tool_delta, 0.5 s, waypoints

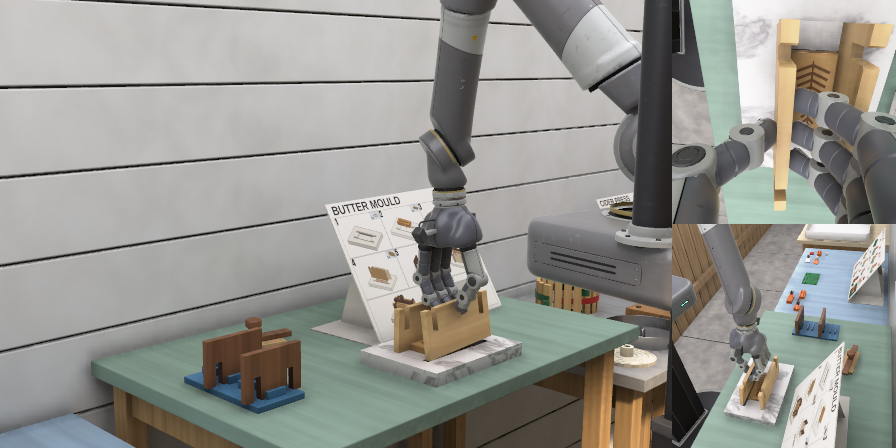R 215 416 1583, 7 100 0, -69 5 72, 6, tips 0 -16 175, 30 13 178, 0 13 178, -30 13 177. Base. Camera 533, 0 17 99, 100 0 0

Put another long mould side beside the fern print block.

R502501502494500500494t500528485i500484493m500485493r500486494 B500500500
